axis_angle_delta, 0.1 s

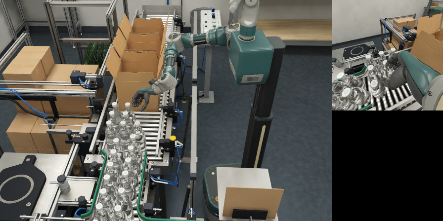R 607 46 303, 44 41 -80, 68 -73 0, 43, tips 15 18 124, 21 76 125, 4 76 125, -12 77 121, -28 79 110. Base. Camera 522 1422 1436, -3 -76 -65, -100 7 -3

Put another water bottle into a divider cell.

position: -0.1 4.2 -2.2; rotation: 0.61 -0.80 0.00 2.0; gripper: 4.3; thumb: 0.0 0.0 0.0; index: 0.0 0.0 0.0; middle: 0.0 0.0 0.0; ring: 0.0 -0.1 0.0; little: 0.0 0.0 0.0
base: 0.0 0.0 0.0
